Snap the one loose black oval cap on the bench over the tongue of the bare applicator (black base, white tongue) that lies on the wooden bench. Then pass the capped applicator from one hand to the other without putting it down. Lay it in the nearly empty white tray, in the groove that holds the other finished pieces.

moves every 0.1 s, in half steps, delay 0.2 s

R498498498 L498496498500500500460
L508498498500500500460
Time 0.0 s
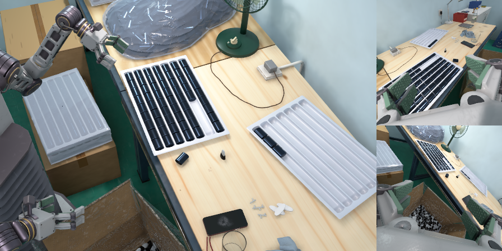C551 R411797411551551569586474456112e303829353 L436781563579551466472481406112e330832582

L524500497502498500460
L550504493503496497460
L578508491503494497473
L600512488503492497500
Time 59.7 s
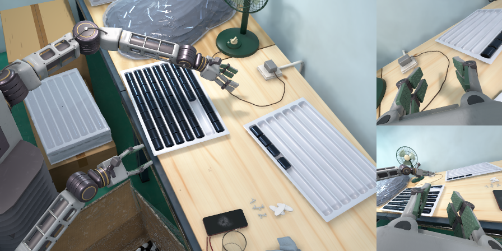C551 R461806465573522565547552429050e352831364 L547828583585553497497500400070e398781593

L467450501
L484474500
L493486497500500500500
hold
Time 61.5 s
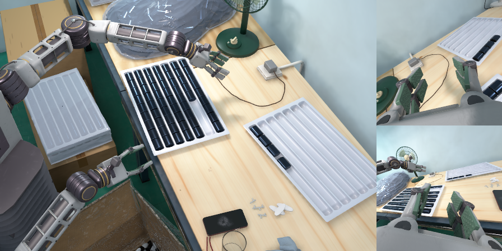C551 R461805465573522565547552429050e352831364 L537813583585553497497500400070e388782601

hold
hold
hold
hold
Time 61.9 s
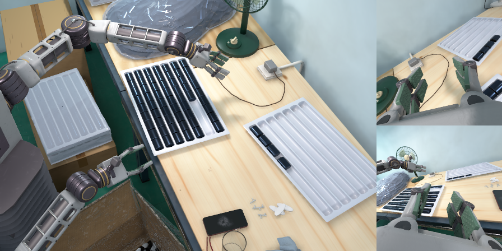C551 R461805465573522565547552429050e352831364 L537813583585553497497500400070e388782601

done
